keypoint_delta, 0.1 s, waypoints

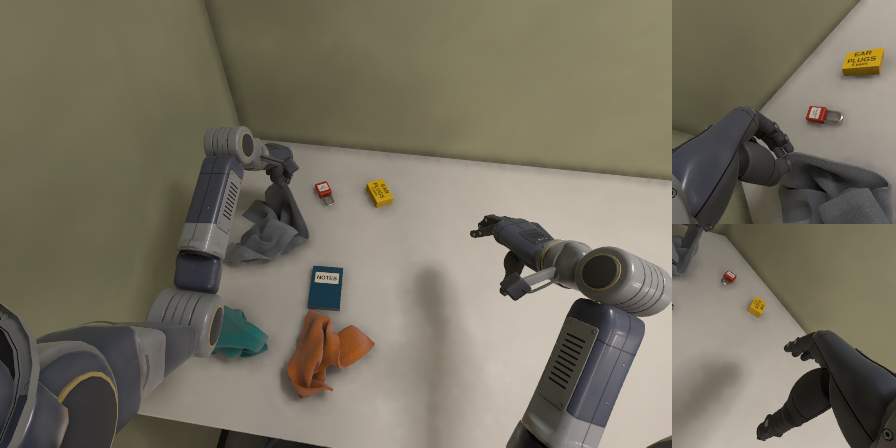R 288 542 297, -1 99 13, -22 -13 97, 96, tips 15 -13 123, 21 105 125, 4 106 125, -13 107 121, -28 105 102. L -130 605 545, 0 100 0, -38 0 -92, 0, tips 15 -42 122, 21 -58 125, 5 -57 125, -13 -53 122, -28 -54 109. Base. Head 8 55. Camera 734, 0 82 57, 100 0 0

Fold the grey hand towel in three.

R500500500t500501500i500502499m500499500r500500500l500500500 L485445482499501498499501498t503480490i499515494m500507497r500500500l500500500 B499500500 E500500
